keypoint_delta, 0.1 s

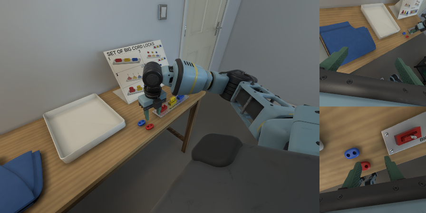R -33 391 403, -4 100 6, 81 0 59, 53. L -448 134 -98, 7 65 76, 98 -19 7, 110. Base. Head -46 40. Camera 1224, 0 64 76, 100 0 0

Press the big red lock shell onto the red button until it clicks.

R468506517532496454534496451 L500500500
